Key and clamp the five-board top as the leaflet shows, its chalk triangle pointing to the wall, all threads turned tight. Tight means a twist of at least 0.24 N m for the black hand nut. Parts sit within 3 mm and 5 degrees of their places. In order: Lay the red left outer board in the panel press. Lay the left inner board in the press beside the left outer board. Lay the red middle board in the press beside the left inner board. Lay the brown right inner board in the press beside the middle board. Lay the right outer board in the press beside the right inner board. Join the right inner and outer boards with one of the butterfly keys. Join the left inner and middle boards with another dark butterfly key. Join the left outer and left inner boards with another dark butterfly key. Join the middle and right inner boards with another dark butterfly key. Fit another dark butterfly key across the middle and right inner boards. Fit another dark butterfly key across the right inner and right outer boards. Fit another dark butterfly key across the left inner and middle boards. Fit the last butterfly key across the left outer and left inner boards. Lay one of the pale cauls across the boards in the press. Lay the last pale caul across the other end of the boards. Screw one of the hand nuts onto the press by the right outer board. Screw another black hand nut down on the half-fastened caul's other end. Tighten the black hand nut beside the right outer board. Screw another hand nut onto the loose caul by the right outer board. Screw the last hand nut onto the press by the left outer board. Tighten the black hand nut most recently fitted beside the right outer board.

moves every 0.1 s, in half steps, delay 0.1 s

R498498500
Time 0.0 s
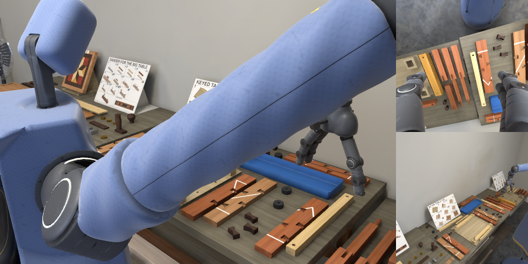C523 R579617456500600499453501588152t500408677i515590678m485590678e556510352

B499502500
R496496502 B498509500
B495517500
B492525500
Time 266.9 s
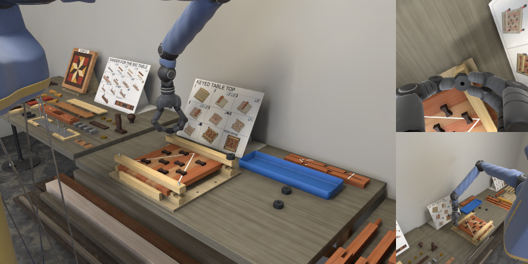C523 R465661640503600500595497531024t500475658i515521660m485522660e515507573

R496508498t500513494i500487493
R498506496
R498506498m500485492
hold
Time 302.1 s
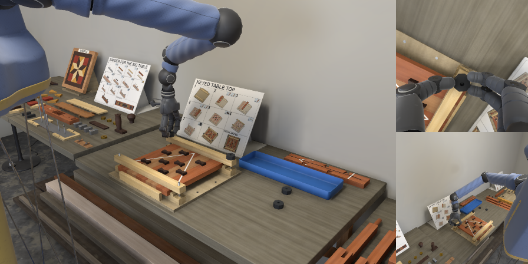C523 R465664640500600501532499595024t500475658i515519660m485523661e517539554

R496500494498512500500
R498500496498528500500
R498500496498530500500
hold
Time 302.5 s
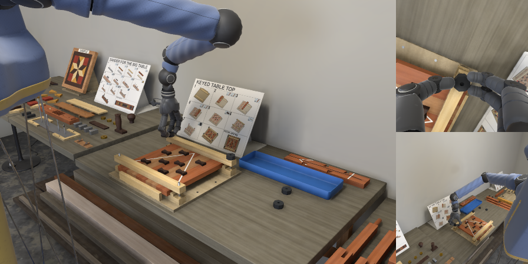C523 R465664640500600501545499590024t500475658i515519660m485523661e517540553

hold
R498500496498504500500
hold
Rt500509496i500491495m500489495
Rt500501500i500499500m500499500
Rt500498500i500502500m500501500
R498500496t500497500i500503500m500503500
Rt500496500i500504500m500504500
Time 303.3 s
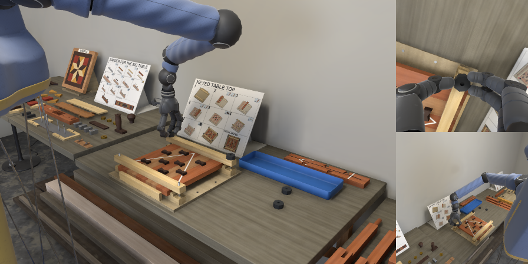C523 R465664640500600500546500589027t500473659i515520660m485524661e517540554

Rt500493500i500511500m500508499
Rt500495500i500513500m500508499
Ri500510500m500505499
Ri500503500m500501500
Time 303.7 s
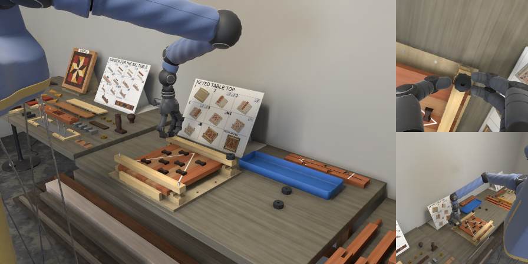C523 R465664639500600500547500588042t500467659i515531660m485532660e517540554

Ri500499500
hold
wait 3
R500484496
R506470490500496500500
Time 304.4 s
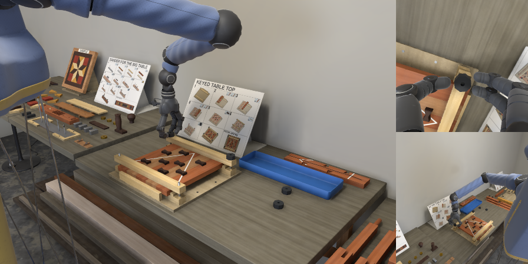C523 R465664639500600500547500588043t500466659i515532660m485532661e517540553

R522458476500488500500
R539456457500478500500
R559464439500468500500
R573474425500460500500e529460414
